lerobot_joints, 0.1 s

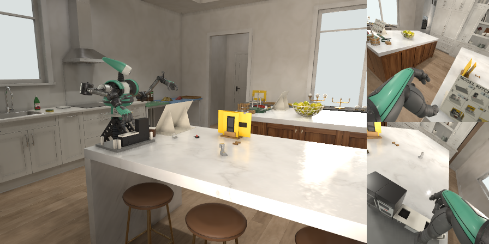R joints 73 114 -81 89 105 -45 3, 328 -673 172, 7 13 -99, 88 -47 0, 71, tips 15 -12 123, 15 105 124, 6 44 75, -10 40 66, -22 40 59. L joints 12 64 24 122 78 -73 67, 460 306 359, 32 -69 -65, -91 -42 0, 64, tips 15 -7 124, 24 -86 125, 6 -86 125, -10 -40 66, -22 -40 59. Torso joints 365. Base. Camera 979 -2348 519, -15 97 -19, 99 15 0
{"right_j1.pos": 72.7, "right_j2.pos": 113.8, "right_j3.pos": -80.6, "right_j4.pos": 88.9, "right_j5.pos": 104.8, "right_j6.pos": -45.2, "right_j7.pos": 2.6, "right_grip.pos": 74, "right_thumb_x.pos": 15.1, "right_thumb_y.pos": -11.7, "right_thumb_z.pos": 123.1, "right_index_x.pos": 15.4, "right_index_y.pos": 105.3, "right_index_z.pos": 123.9, "right_middle_x.pos": 6.1, "right_middle_y.pos": 43.6, "right_middle_z.pos": 75.2, "right_ring_x.pos": -9.9, "right_ring_y.pos": 40.3, "right_ring_z.pos": 66.1, "right_little_x.pos": -21.8, "right_little_y.pos": 39.5, "right_little_z.pos": 59.3, "left_j1.pos": 11.7, "left_j2.pos": 64.2, "left_j3.pos": 23.6, "left_j4.pos": 122.2, "left_j5.pos": 78.0, "left_j6.pos": -73.4, "left_j7.pos": 67.4, "left_grip.pos": 66, "left_thumb_x.pos": 15.0, "left_thumb_y.pos": -7.3, "left_thumb_z.pos": 124.5, "left_index_x.pos": 24.1, "left_index_y.pos": -85.9, "left_index_z.pos": 125.4, "left_middle_x.pos": 6.5, "left_middle_y.pos": -86.1, "left_middle_z.pos": 125.0, "left_ring_x.pos": -9.7, "left_ring_y.pos": -39.9, "left_ring_z.pos": 66.2, "left_little_x.pos": -21.8, "left_little_y.pos": -39.5, "left_little_z.pos": 58.9, "t1.pos": 365.3, "forward.pos": 0.0, "left.pos": 0.0, "turn_left.pos": 0.0}

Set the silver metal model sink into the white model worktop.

{"right_j1.pos": 72.7, "right_j2.pos": 113.7, "right_j3.pos": -80.2, "right_j4.pos": 88.9, "right_j5.pos": 104.7, "right_j6.pos": -45.6, "right_j7.pos": 2.7, "right_grip.pos": 68, "right_thumb_x.pos": 15.1, "right_thumb_y.pos": -4.7, "right_thumb_z.pos": 124.1, "right_index_x.pos": 15.4, "right_index_y.pos": 103.3, "right_index_z.pos": 124.9, "right_middle_x.pos": 6.0, "right_middle_y.pos": 43.5, "right_middle_z.pos": 75.0, "right_ring_x.pos": -9.9, "right_ring_y.pos": 40.3, "right_ring_z.pos": 66.2, "right_little_x.pos": -21.6, "right_little_y.pos": 39.5, "right_little_z.pos": 59.5, "left_j1.pos": 11.7, "left_j2.pos": 64.2, "left_j3.pos": 23.6, "left_j4.pos": 122.2, "left_j5.pos": 78.0, "left_j6.pos": -73.4, "left_j7.pos": 67.4, "left_grip.pos": 67, "left_thumb_x.pos": 14.9, "left_thumb_y.pos": -7.4, "left_thumb_z.pos": 124.5, "left_index_x.pos": 24.0, "left_index_y.pos": -85.7, "left_index_z.pos": 125.4, "left_middle_x.pos": 6.4, "left_middle_y.pos": -86.0, "left_middle_z.pos": 125.0, "left_ring_x.pos": -9.7, "left_ring_y.pos": -40.4, "left_ring_z.pos": 65.9, "left_little_x.pos": -21.4, "left_little_y.pos": -39.5, "left_little_z.pos": 58.2, "t1.pos": 365.3, "forward.pos": 0.0, "left.pos": -0.1, "turn_left.pos": 0.0}
